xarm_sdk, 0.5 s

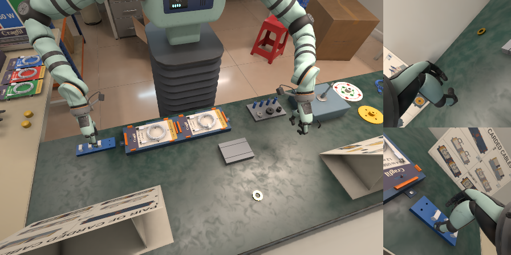R 322 -447 54, 0 0 -100, 100 0 0, 30, tips 13 10 104, 13 68 105, 6 36 62. L 516 303 107, 0 0 -100, -100 0 0, 12, tips 14 -22 91, 14 -57 92, 5 -37 62. Base. Camera 832 -221 723, -56 18 -81, 28 96 2
right.set_servo_cartesian([322.4, -446.8, 53.6, 179.7, 0.1, 89.7])
right.set_gripper_position(312)
right.move_thumb(12.9, 10.1, 104.3)
right.move_index(12.8, 68.4, 105.3)
right.move_middle(5.7, 36.2, 62.2)
left.set_servo_cartesian([516.4, 303.1, 107.1, 179.9, -0.1, -89.9])
left.set_gripper_position(131)
left.move_thumb(14.4, -22.0, 90.6)
left.move_index(14.2, -57.1, 91.8)
left.move_middle(5.4, -36.9, 62.1)
base.move(0.0, 0.0, 0.0)

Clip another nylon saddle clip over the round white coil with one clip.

right.set_servo_cartesian([322.7, -444.7, 53.3, 179.8, 0.1, 89.7])
right.set_gripper_position(313)
right.move_thumb(13.0, 10.0, 104.3)
right.move_index(12.8, 68.6, 105.3)
right.move_middle(5.7, 36.2, 62.3)
left.set_servo_cartesian([516.3, 303.3, 107.0, 179.9, -0.1, -89.9])
left.move_thumb(14.6, -22.0, 90.4)
left.move_index(14.0, -57.3, 91.9)
left.move_middle(5.4, -36.9, 62.2)
base.move(0.1, 0.2, 0.0)
